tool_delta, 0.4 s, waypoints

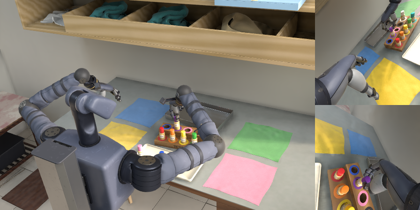R -2 1004 1519, 0 100 0, -32 0 95, 15, tips 14 31 124, 23 61 125, 6 62 125, -10 43 56, -22 42 51. L -330 906 1546, 0 100 0, -78 0 -63, 96, tips 15 12 123, 21 -106 124, 4 -106 125, -13 -107 122, -28 -104 102. Base. Camera 1128, -5 52 85, 100 10 0

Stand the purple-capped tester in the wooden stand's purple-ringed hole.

R501500509500500500485t500508498i500498499m500494498r500500500l500500500 L500500500
